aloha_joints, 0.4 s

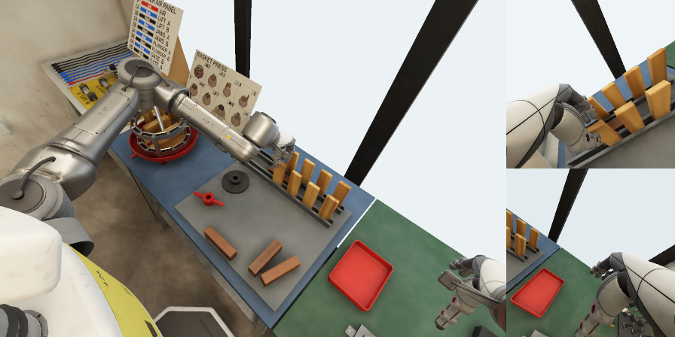R joints 69 95 -53 112 -96 67 -141, 558 -361 304, 0 0 -100, 100 0 0, 104, tips 9 -10 133, 25 112 135, 7 113 135, -11 113 131. L joints 82 55 -88 114 47 -70 93, 685 140 155, 1 0 -100, -100 -7 -1, 27, tips 15 -28 134, 26 -71 136, 7 -72 135, -11 -43 72. Torso joints 748. Base. Camera 211 -175 782, 47 44 -77, 71 -70 3
[1.424, 0.957, -1.544, 1.992, 0.821, -1.226, 1.623, 0.26, 0.015, -0.028, 0.134, 0.026, -0.071, 0.136, 0.007, -0.072, 0.135, -0.011, -0.043, 0.072, 1.200, 1.658, -0.927, 1.954, -1.680, 1.170, -2.457, 1.00, 0.009, -0.010, 0.133, 0.025, 0.112, 0.135, 0.007, 0.113, 0.135, -0.011, 0.113, 0.131, 0.748, 0.000, 0.000, 0.000]

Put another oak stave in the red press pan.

[1.407, 0.945, -1.549, 1.984, 0.802, -1.227, 1.633, 0.13, 0.016, -0.034, 0.134, 0.026, -0.062, 0.136, 0.007, -0.064, 0.135, -0.011, -0.043, 0.072, 1.200, 1.658, -0.926, 1.954, -1.680, 1.170, -2.456, 1.00, 0.009, -0.010, 0.133, 0.025, 0.112, 0.135, 0.007, 0.113, 0.135, -0.011, 0.113, 0.131, 0.748, 0.000, 0.000, 0.000]
